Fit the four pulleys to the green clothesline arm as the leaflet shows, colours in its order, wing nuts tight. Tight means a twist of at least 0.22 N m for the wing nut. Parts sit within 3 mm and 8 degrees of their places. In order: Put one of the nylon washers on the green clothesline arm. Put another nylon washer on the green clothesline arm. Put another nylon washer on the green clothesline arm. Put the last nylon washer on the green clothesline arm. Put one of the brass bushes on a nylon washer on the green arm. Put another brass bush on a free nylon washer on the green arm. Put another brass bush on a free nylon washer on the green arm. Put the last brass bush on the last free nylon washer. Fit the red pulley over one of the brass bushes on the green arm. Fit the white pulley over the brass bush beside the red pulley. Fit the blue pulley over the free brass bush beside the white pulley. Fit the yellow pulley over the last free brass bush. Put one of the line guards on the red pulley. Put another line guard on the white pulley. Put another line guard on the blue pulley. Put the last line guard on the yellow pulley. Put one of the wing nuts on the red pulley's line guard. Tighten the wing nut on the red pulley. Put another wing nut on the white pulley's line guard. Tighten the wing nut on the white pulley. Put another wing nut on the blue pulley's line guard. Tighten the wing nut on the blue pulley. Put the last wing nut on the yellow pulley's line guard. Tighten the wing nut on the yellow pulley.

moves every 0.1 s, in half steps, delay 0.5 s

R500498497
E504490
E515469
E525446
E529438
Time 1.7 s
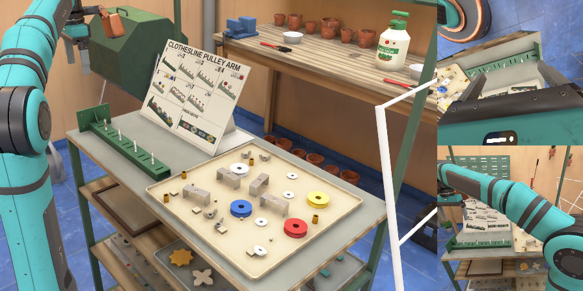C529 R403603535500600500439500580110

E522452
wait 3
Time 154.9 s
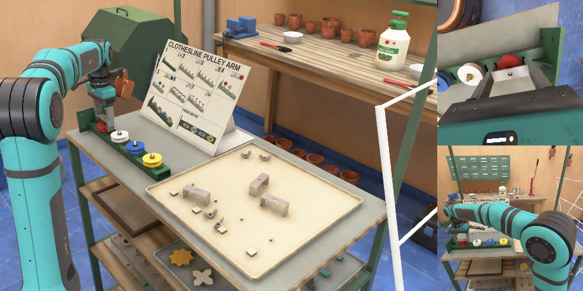C529 R411656555500600500433500575071

hold
hold
hold
R499500499500500500514
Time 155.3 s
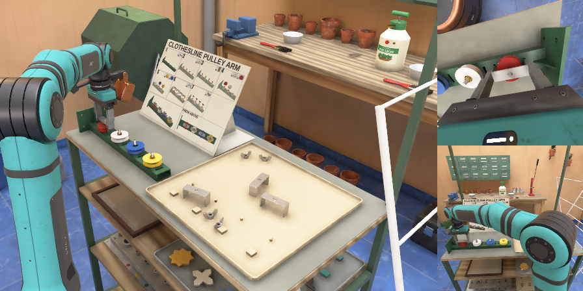C529 R411659555500600500433500575071

R499500499500500500508
hold
hold
R500484497
R500466497
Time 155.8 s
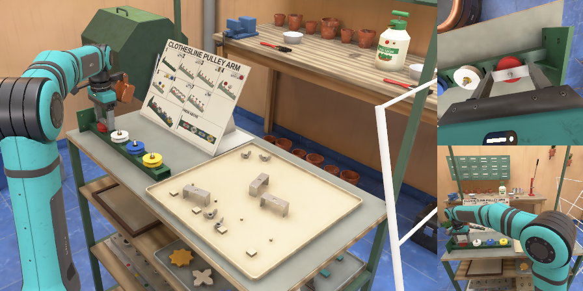C529 R411659555500600500433500575071

R505436491
R513410482
R524406470501498499505
R530426460
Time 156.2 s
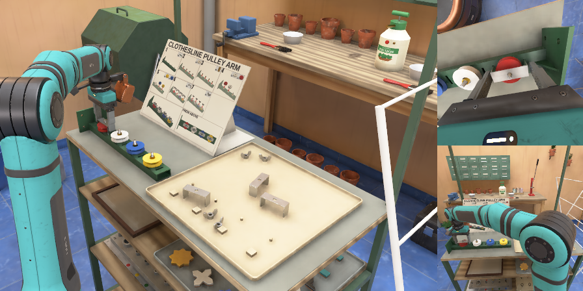C529 R411660555500600500433500575079

R533454457500496500500
R533474460
R543484450500494500500
R560488430499492499500
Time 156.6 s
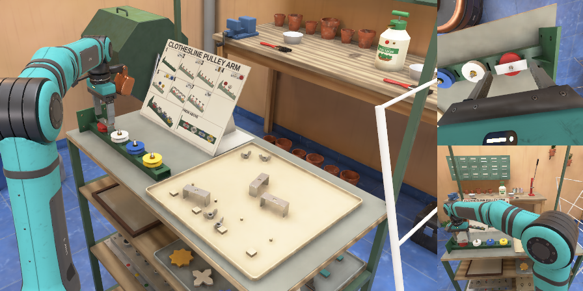C529 R413648554500600500433500575080

R577492410500492500500
R585502401500492500500
R586512400500490500500
R586518402500490497500
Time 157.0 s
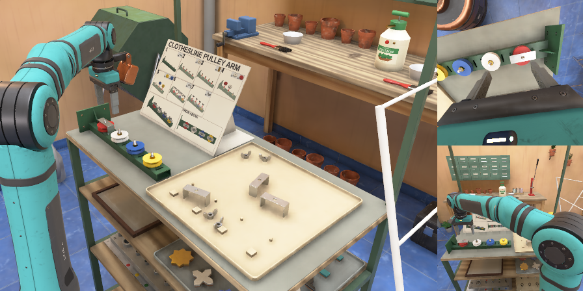C529 R419640546500600500432500573084

R586520402500490497500
R585518400499490499500
R585518400499490499500
R587518402499490498500
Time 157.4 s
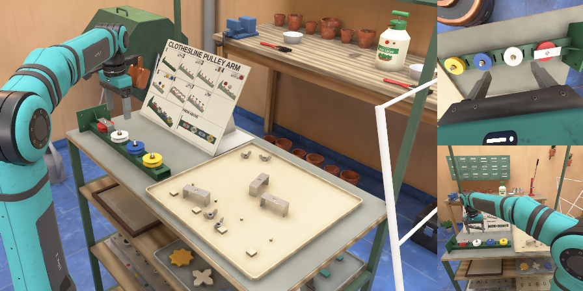C529 R431639533499600500429499570084

R587520402499490498500
R587520401499490498500
R585518401500492497500
R587518402500492497500
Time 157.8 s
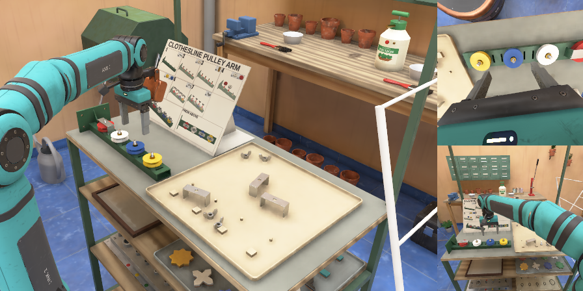C529 R448644513499600500424499565084

R587518402499490498500
R587520401499490498500
R582518404499490498500
R577518410499492498500
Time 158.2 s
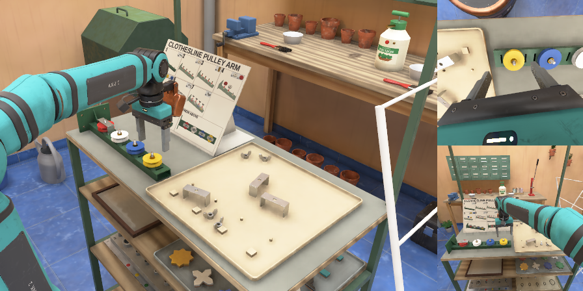C529 R462647498499600500420499560084

R567514426499492498500
R549510446
R528504469
R512500486
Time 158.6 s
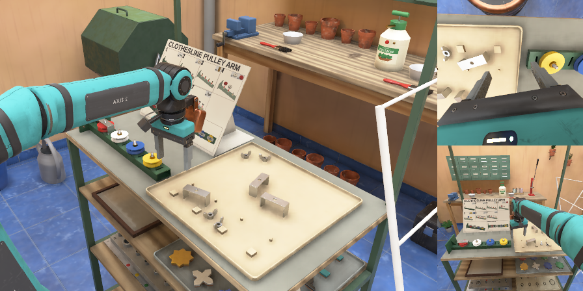C529 R480651478499600501416499555084

hold
hold
hold
R499508498
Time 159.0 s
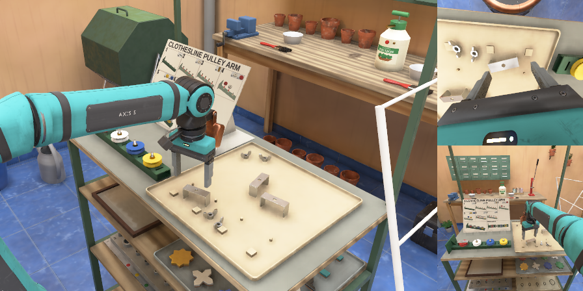C529 R491654465499600501414499551084

R499520498500498500500
R499534498
R499540498
R499536498
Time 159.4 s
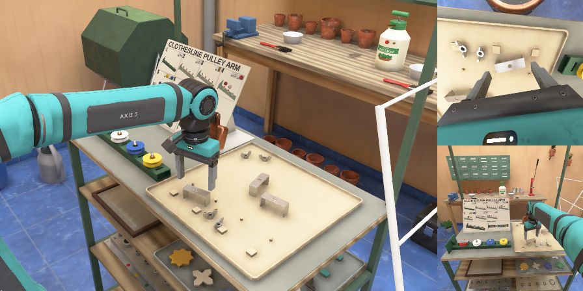C529 R492654464500600500414500551084

R499524498
R499512498
hold
hold
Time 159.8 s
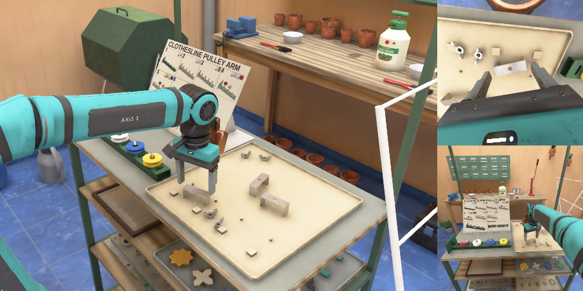C529 R492659464500600500414500551084

R499498498500500500475
hold
hold
hold
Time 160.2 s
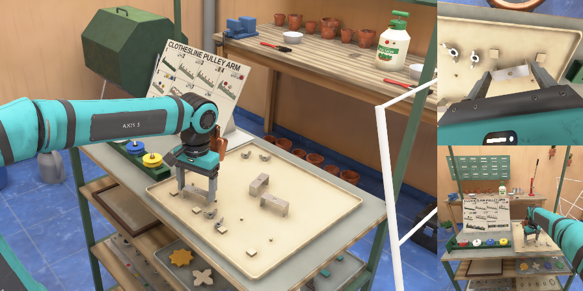C529 R493663464500600500414500551084

hold
hold
R488486512
R476472523500504500500
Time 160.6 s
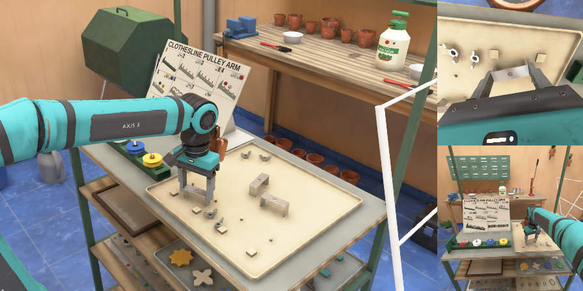C529 R493663464500600500414500551071

R458452543500506500500
R444436559502510499500
R432432572500510500500
R429436578500510500500
R425444583501510502500
R422450584501512502500
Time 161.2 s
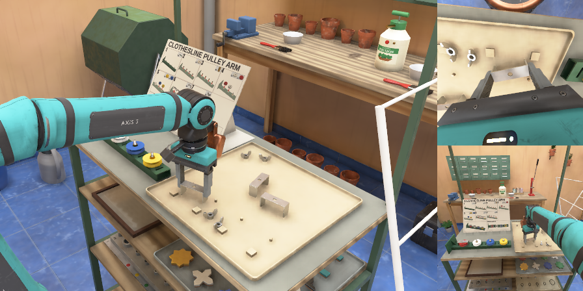C529 R490660467500600500414500552071

R419458586501512502500
R418466587501512502500
R417476589501510502500
R417484591501510502500
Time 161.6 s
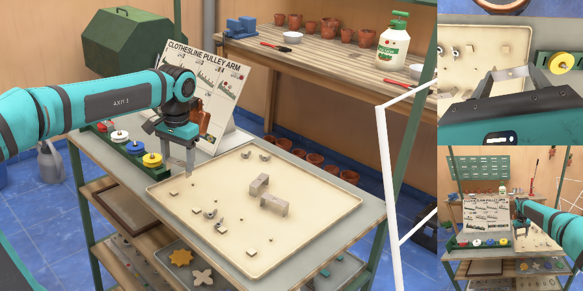C529 R478649480501600499418501557071

R415492593501512502500
R416498592501512502500
R416500592501512502500
R415504591501510501500
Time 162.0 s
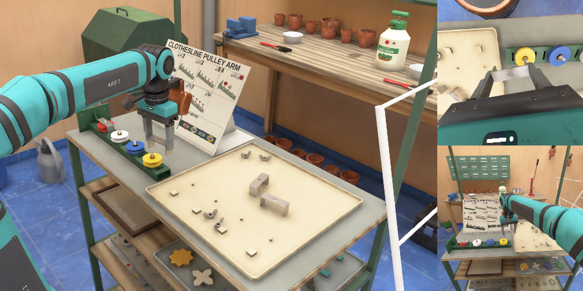C529 R464642496501600500422501563071

R415504591501510501500
R417506590501510501500
R425510581501510501500
R439518566501508501500
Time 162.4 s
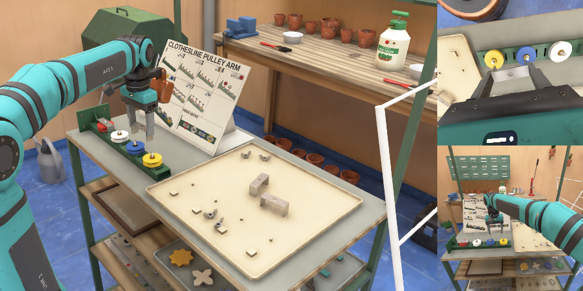C529 R447641515501600500427501569071

R462524541501506501500
R481526521
R493518505
hold
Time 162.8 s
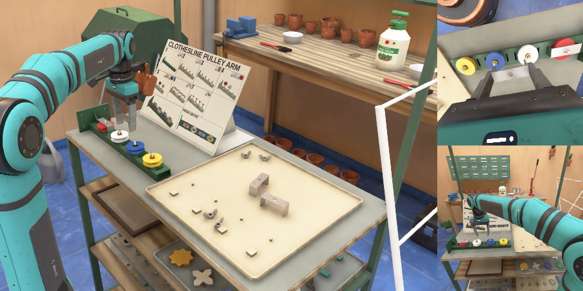C529 R434642530501600500431501573071

hold
hold
hold
R500502497
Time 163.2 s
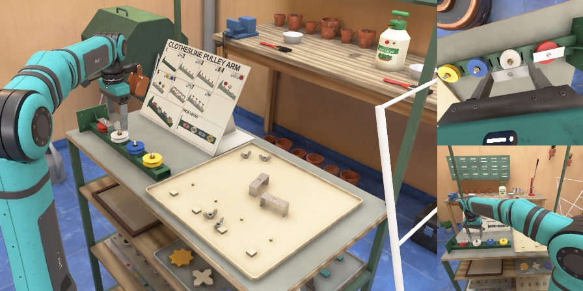C529 R427646537500600500434500575071

R500506497
R500508497
R500508497
R500510497
R500510497
R500510497
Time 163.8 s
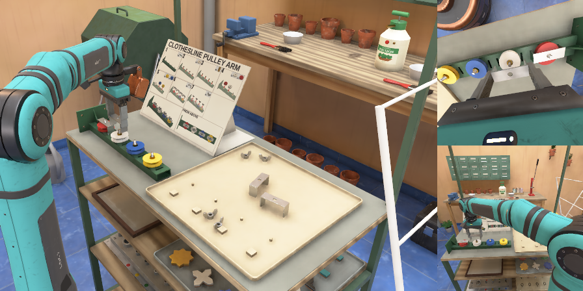C529 R427648537500600500434500575071

R500508497
R500508497
R500508497
R500510497
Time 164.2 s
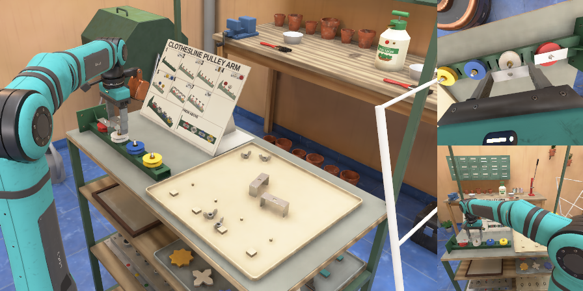C529 R427650537500600500434500575071

R499510499
R499510499
R498510496
R498510496
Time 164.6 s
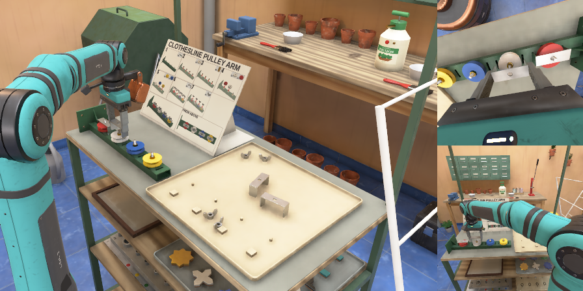C529 R427652537500600500434500575071

R500508497
R500508497
R500508497
R500510497
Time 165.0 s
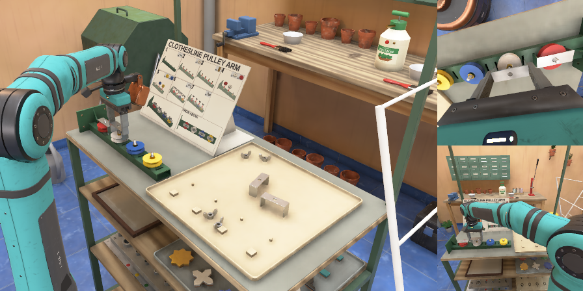C529 R427655537500600500434500575071

R500510497
R500510497
R500508497
hold
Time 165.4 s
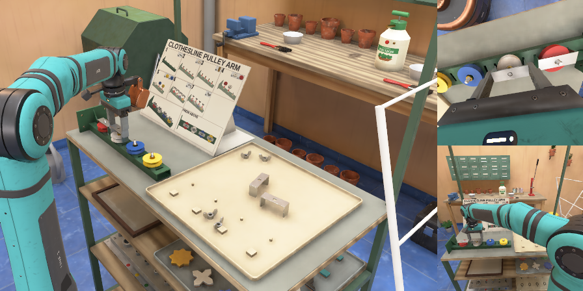C529 R427656537500600500434500575071

hold
hold
R500500497500500500514
R500500497500500500508
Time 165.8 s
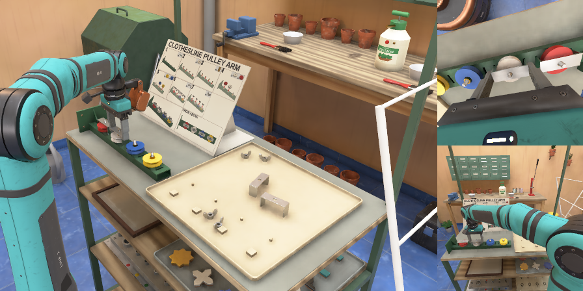C529 R427659537500600500434500575071

hold
hold
R500486497
R500466497
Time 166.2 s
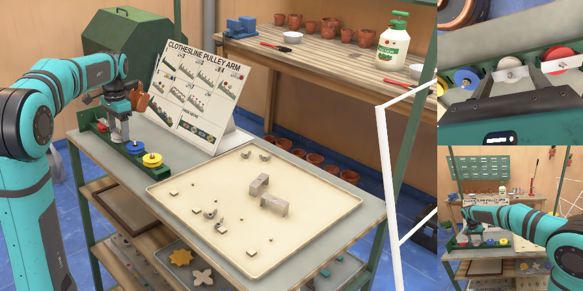C529 R427660537500600500434500575072

R501440496
R505418494
R524420482
R553446461500498500500
